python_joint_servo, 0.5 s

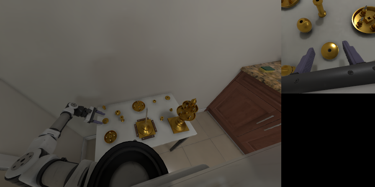R joints -75 76 108 74 54 82 112, 665 191 54, -15 -70 -70, -98 22 -1, 67. Torso joints 678. Base. Head -14 48. Camera 246 -19 747, 65 -16 -74, -25 -97 0
arm.servo_j([-1.310, 1.333, 1.884, 1.289, 0.935, 1.432, 1.959])
arm.gripper.move(0.067)
torso.move(0.678)
base.move(0.000, 0.000, 0.000)
head.move(-0.249, 0.838)

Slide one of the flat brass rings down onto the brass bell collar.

arm.servo_j([-1.303, 1.311, 1.896, 1.281, 0.951, 1.411, 1.963])
